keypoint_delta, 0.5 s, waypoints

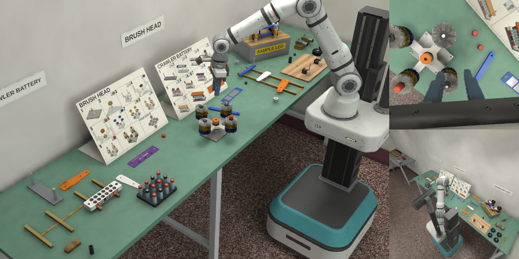R 93 1065 1797, -8 100 -1, -18 0 98, 33. Base. Camera 1239, 0 58 82, 100 0 0

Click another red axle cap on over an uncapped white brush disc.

R453565573522500504517501503 B500500500
